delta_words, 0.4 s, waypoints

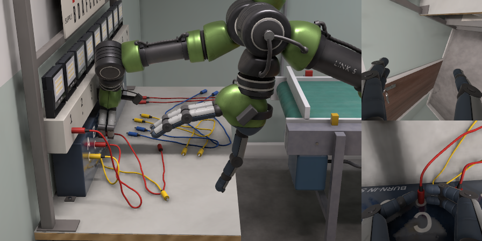R -205 575 1349, -12 99 -5, 1 -5 -100, 14, tips 0 -17 128, 12 14 130, -12 14 130. L 12 385 813, -71 70 -4, 70 71 4, 126, tips 0 75 145, 12 -74 147, -12 -74 147. Base. Camera 645, -1 37 93, 100 2 0

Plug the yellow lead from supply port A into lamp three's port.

R right 8 up 13 near 1 open 9t500496501i500506500m500506500 L right 1i500500500m500500500 B500500500
